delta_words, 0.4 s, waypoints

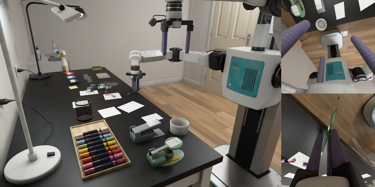R -37 476 1299, 0 100 0, 90 0 44, 26. L 134 116 809, 0 100 0, -44 0 90, 116. Camera 488, 0 36 93, 100 0 0

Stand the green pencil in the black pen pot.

R right 21 down 2 away 29 tipaway 0 open 1 L right 1 up 1 tipaway 0
